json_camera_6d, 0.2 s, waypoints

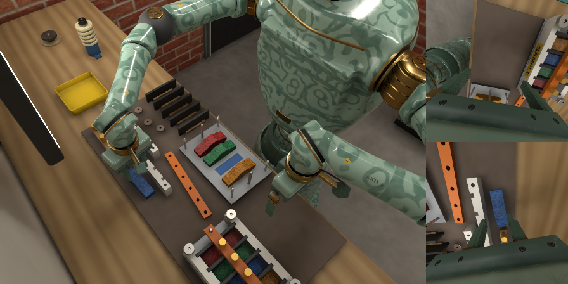R -208 75 818, -1 56 83, -68 61 -41, 44. L 175 125 713, -1 57 82, -77 52 -38, 110. Base. Camera 1597, 1 -57 -82
{"right": {"position": [-0.208, 0.075, 0.818], "rotation": [0.733, 0.567, -0.375, -0.680, 0.605, -0.414], "gripper": 0.044}, "left": {"position": [0.175, 0.125, 0.713], "rotation": [0.643, 0.634, -0.430, -0.766, 0.523, -0.375], "gripper": 0.110}, "base": [0.000, 0.000, 0.000]}

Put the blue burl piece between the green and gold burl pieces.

{"right": {"position": [-0.210, 0.082, 0.815], "rotation": [0.716, 0.583, -0.385, -0.698, 0.585, -0.412], "gripper": 0.044}, "left": {"position": [0.219, 0.159, 0.673], "rotation": [0.643, 0.630, -0.435, -0.766, 0.526, -0.371], "gripper": 0.110}, "base": [0.000, 0.000, 0.001]}
